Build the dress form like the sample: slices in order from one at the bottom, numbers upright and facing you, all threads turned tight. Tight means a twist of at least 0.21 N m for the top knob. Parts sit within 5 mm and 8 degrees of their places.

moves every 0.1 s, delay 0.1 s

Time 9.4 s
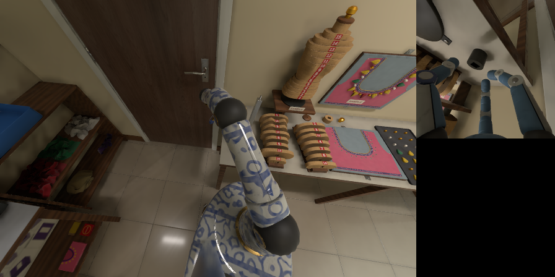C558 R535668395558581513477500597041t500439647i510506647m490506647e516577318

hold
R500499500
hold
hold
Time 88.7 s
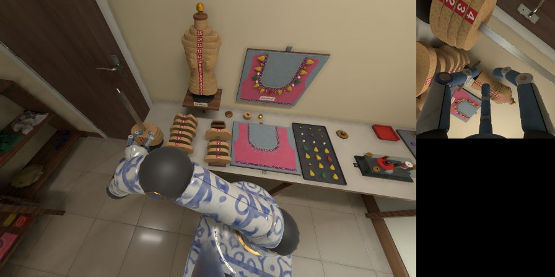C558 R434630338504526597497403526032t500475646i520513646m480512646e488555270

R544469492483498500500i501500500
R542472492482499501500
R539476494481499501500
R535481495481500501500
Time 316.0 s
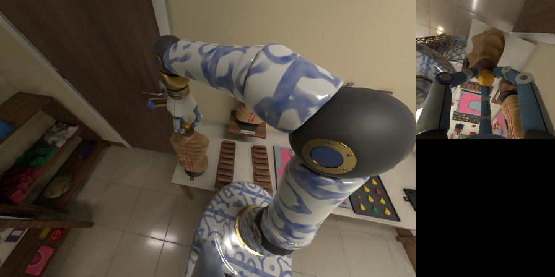C558 R481602329500600500527500596034t500475647i522512647m479512646e538531271

R500500500500446500500
R500500500500447500500
R500499500500447500500
R500499500500447500500
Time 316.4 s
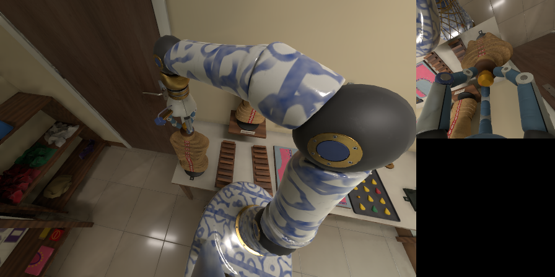C558 R481602329500600500448500585034t500475647i522512647m479512646e539531273

R500500500500447500500
R500500500500446500500
R500500500500446500500
R500500500500447500500e507502508
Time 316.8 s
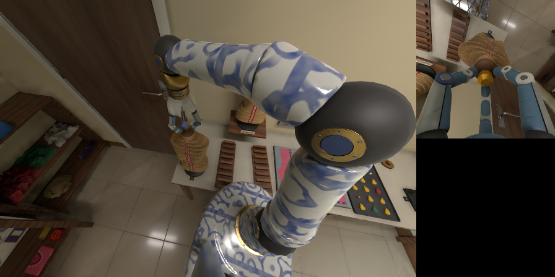C558 R481602329500600500402500521034t500475647i522512647m479512646e541532275

R500500500500447500500
R501500500500447500500
R501500499501446500500
R500500499501447500500
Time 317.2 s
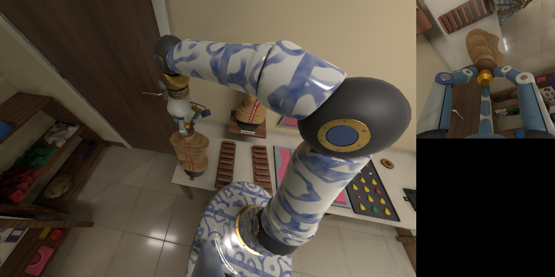C558 R481602329500600500417500444034t500475647i522512647m479512646e544533278

R500500500500447500500e510506514
R500500500500446500500
R500500500500446500500
R500499499500447500500
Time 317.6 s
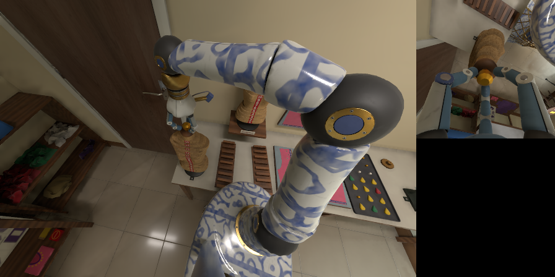C558 R481602328500600500484500401034t500475647i522512647m479512646e548535283

R500500500500451500500
R500500501500469500500
hold
hold
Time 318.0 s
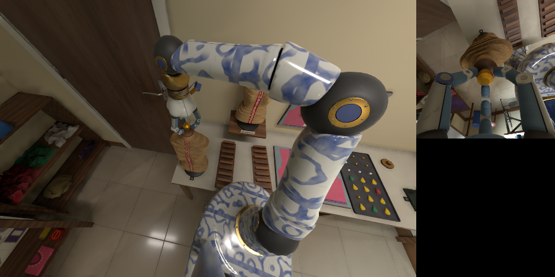C558 R481602329500600500549500413034t500475647i522512647m479512646e551538289

hold
R500500500500503500500t500503500i497499500m502499500
R500500500500509500500t500506500i495498500m504498500
R501500500500527500500
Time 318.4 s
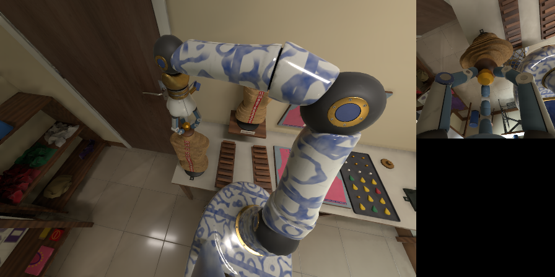C558 R481602329500600500548500412033t500475647i521512647m479512646e551538289

R501500499500545500500t500501500i498499500m504498500
R500500499500552500500i500500499m501499500
R500499499500553500500t500506498i495497498m504497499
R501499500500554500500t500511496i491495496m506496497
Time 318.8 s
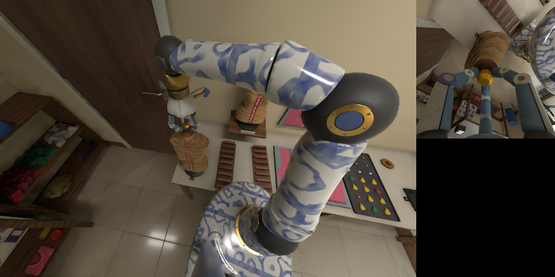C558 R481602329500600500493500400028t500477648i519511647m482511647e548535283

R500500500500555500500t500513495i488493495m510494495
R500499500500554500500m510493494
R500499500500554500500
R500499499500554500500i490493495m509492495
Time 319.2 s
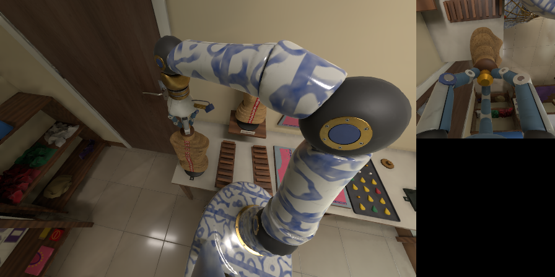C558 R481602329500600500422500438025t500479647i517510646m483511646e544533278

R501499499500554500500t500510496
R501499500500554500500
R501499500500554500500
R501499499500554500500
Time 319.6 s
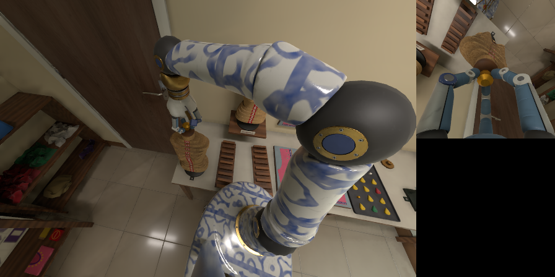C558 R481602329500600500401500515025t500479647i517511646m482511646e541532274

R501499499500554500500
R501499499500554500500
R501499499500554500500
R501499499500554500500
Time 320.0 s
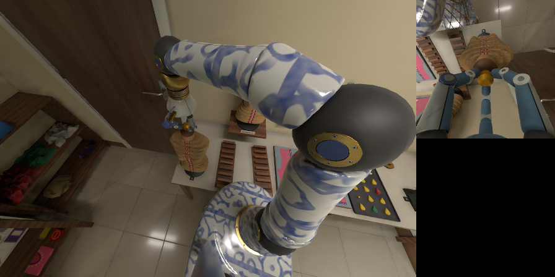C558 R481602329500600500443500582025t500480647i517511646m482511646e539531272

R501499499500554500500
R501499499500554500500
R501499499500555500500i491492495m509490495
R501499499500554500500
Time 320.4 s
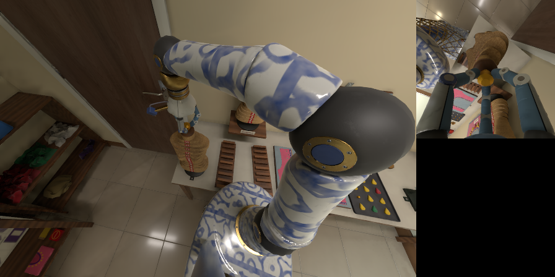C558 R481602329501600500521500598025t500480647i517511646m483511646e538531271

R500499499500554500500
R500499499500554500500
R500499499500554500500
R500499499500554500500
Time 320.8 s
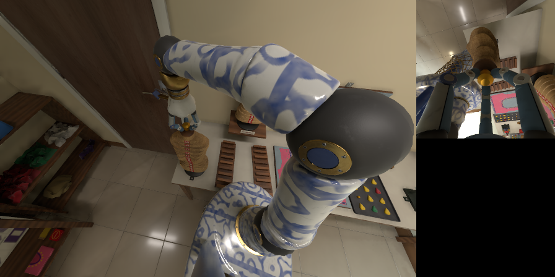C558 R481602329500600500586500551025t500479647i517510646m483511646e536531270

R500499499500550500500
R500499499500532500500
hold
hold
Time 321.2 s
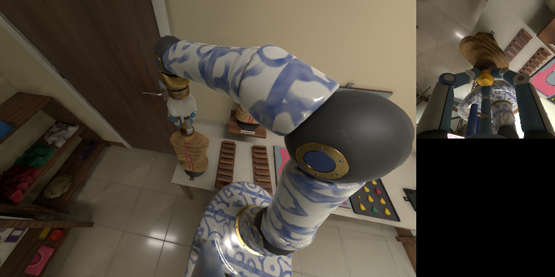C558 R481602329500600499599500484025t500479647i517510646m483511646e536531270

R500499499500500500500
hold
Rt500508497i492495497m506493497
R500499499500497500500t500503499i497498499m502497499
R500499499500491500500t500499500i501500500m499500500
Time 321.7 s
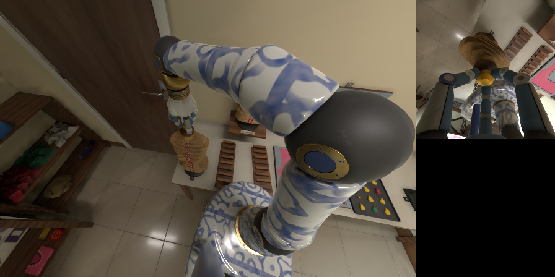C558 R481602329500600500599500484025t500479647i518510646m483511646e536531269

R500499499500473500500t500499500i501500500m499501500
R500500500500456500500t500498500i502500500m498501500
R500500500500448500500t500498500i502500500m498502500
R500500500500447500500t500497499i503501499m497502499e505501504
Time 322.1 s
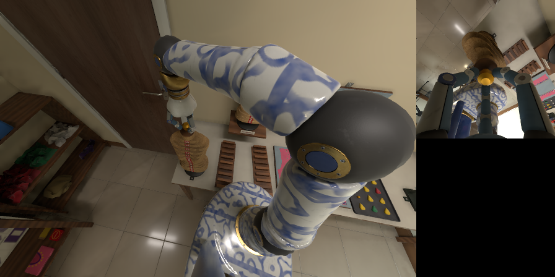C558 R481602329500600500598500522029t500477648i520512647m482511647e536531270

R500500500500446500500
R500500500500446500500t500498500m499501500
R500500500500447500500t500499500i500501500m499500500
R500500500500447500500m499500501
